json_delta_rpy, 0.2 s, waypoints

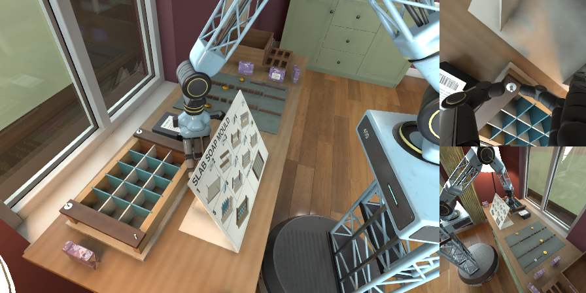R 673 -78 95, 1 1 -100, -37 93 0, 26, tips 0 -27 157, 30 120 161, 0 23 160, -30 122 160. Base. Camera 549 500 726, 4 -70 -72, -99 -12 6

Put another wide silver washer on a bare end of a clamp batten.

{"arm": {"position": {"x": 0.1, "y": 0.0, "z": 2.0}, "rotation": {"roll": 0.0, "pitch": 0.6, "yaw": -0.8}, "thumb": {"thumb_x": 0.0, "thumb_y": 0.5, "thumb_z": 0.0}, "index": {"index_x": 0.0, "index_y": 3.7, "index_z": -3.6}, "middle": {"middle_x": 0.0, "middle_y": 0.6, "middle_z": 0.1}, "ring": {"ring_x": 0.0, "ring_y": 2.7, "ring_z": -2.7}}, "base": {"forward": 0.3, "left": 0.0, "turn_left": 0.0}}
